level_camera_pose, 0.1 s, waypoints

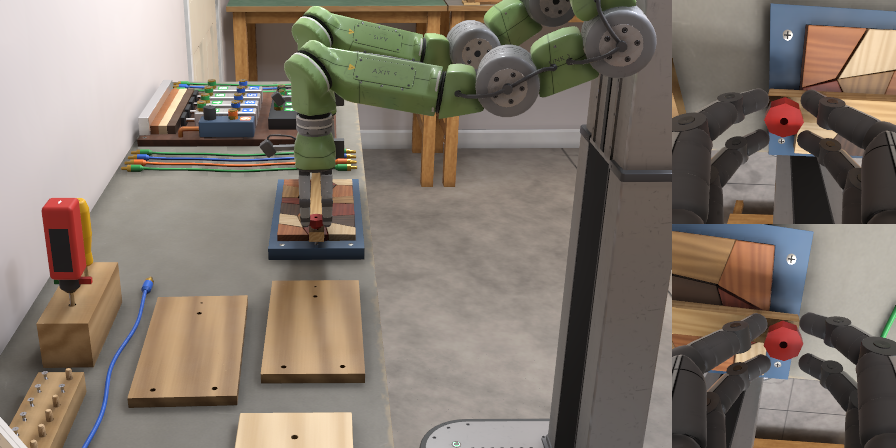R -37 600 1735, 0 100 0, -15 0 99, 24, tips 19 -20 147, 18 20 147, -18 20 146, -18 -19 146. L -35 600 1427, 1 100 0, -4 0 100, 23, tips 19 20 146, 18 -20 147, -18 -20 147, -18 19 147. Base. Camera 679, 0 40 92, 100 0 0
R491650684500600500485500599024t500500500i500500500m500500500r500500500 L491650607501600500496500600023t500500500i500500500m500500500r500500500 B500500500

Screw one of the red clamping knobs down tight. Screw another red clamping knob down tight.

R491651684500600500484500599023t500499500m500501500 L491651607500600500497500600023m500499500r500499500
